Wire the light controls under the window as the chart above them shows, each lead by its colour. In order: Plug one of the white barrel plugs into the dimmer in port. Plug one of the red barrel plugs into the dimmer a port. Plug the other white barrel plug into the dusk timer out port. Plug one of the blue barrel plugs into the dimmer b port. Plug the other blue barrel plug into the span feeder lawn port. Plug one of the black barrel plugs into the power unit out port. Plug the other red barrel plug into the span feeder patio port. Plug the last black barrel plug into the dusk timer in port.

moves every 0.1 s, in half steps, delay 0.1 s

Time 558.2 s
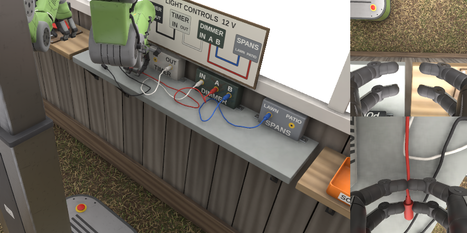C538 R475690558492600504458501409000t518492630i518505630m482511629r482487629e475625478 L399672586500600500423500563027t518521631i518479631m482479631r482521631e397636514

R575446434499532501500i500476481
R582462433497534500500r500524484
R587482428497536500500
R588494427497538500500t500514490i500478483m500476484
R588500424499540499500
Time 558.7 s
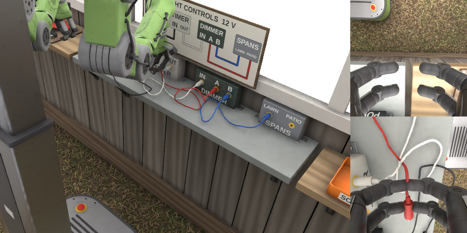C538 R494678542493600507435501424000t518495629i518503628m482511629r482487629e480626463 L399672586500600500423500563027t518521631i518479631m482479631r482521631e397636514

R587498423499540499500
R587500420499540499500
R585500421499540499500m500476483
R585500421497540500500
R585500421497538500500
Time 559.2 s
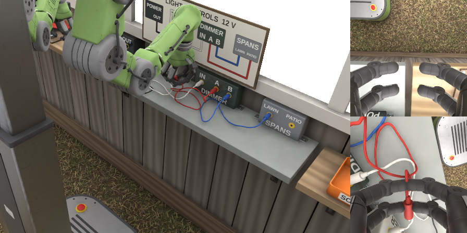C538 R516678523496600509413500451000t518494629i518504629m482511630r482487630e481628451 L399672586500600500423500563027t518521631i518479631m482479631r482521631e397636514

R585500421499538499500
R585500421499540499500
R587498420499540499500
R588498421499540499500
R587500423499540499500
